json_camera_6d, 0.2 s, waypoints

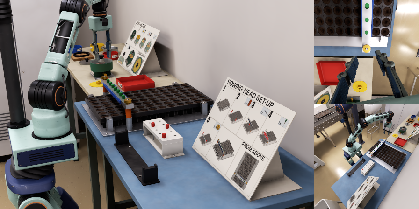R -257 -238 2260, 4 94 34, -80 23 -55, 50. Base. Camera 1656, -4 -94 -34
{"arm": {"position": [-0.257, -0.238, 2.260], "rotation": [0.595, 0.256, -0.762, -0.803, 0.231, -0.549], "gripper": 0.050}, "base": [0.000, 0.000, 0.000]}

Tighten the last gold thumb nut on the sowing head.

{"arm": {"position": [-0.257, -0.246, 2.257], "rotation": [0.595, 0.253, -0.763, -0.803, 0.228, -0.550], "gripper": 0.050}, "base": [0.000, 0.000, 0.000]}
